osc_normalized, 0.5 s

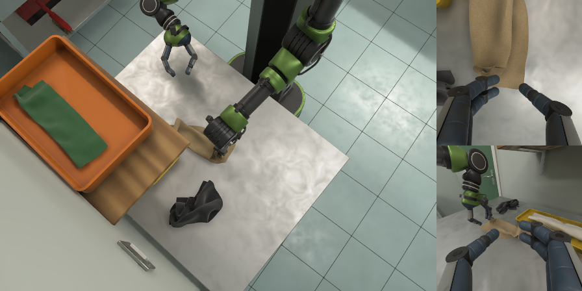R 364 -83 988, 67 69 -26, 72 -69 0, 33, tips 0 -26 145, 12 24 146, -12 24 146. L 423 176 869, 12 0 -99, -99 -12 -11, 32, tips 0 25 145, 12 -24 146, -12 -24 146. Base. Camera 729 413 2141, -21 -19 -96, -66 75 0

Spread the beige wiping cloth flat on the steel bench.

[0.000, 0.000, 0.000, 0.000, 0.000, 0.000, 0.49, 0.000, 0.000, 0.000, 0.000, 0.000, 0.000, 0.000, 0.000, 0.000, -0.037, 0.024, -0.121, -0.007, 0.094, 0.057, 0.54, 0.000, 0.005, 0.000, 0.000, 0.004, 0.004, 0.000, 0.005, 0.004, 0.000, 0.000, 0.000]
